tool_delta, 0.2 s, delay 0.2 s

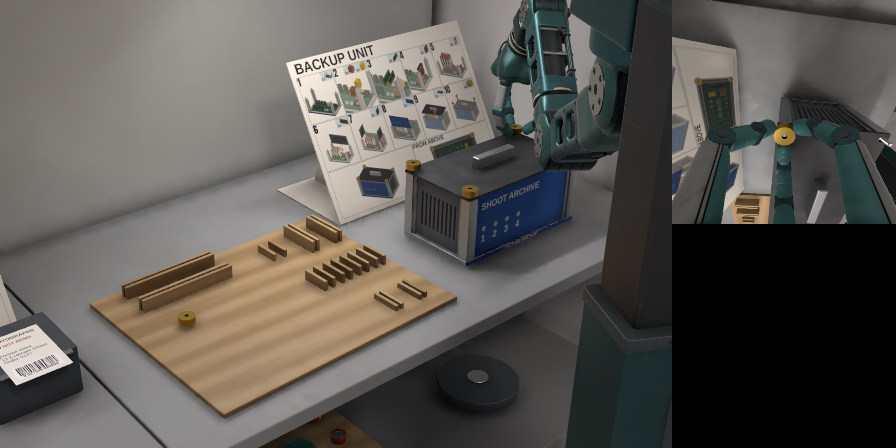R 322 674 1677, 0 100 0, 26 0 -97, 25, tips 0 -20 152, 19 11 151, -18 10 152. Base. Camera 816, 0 46 89, 100 1 0

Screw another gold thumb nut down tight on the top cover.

R499500500499500437499i500500500m500500499 B500500500
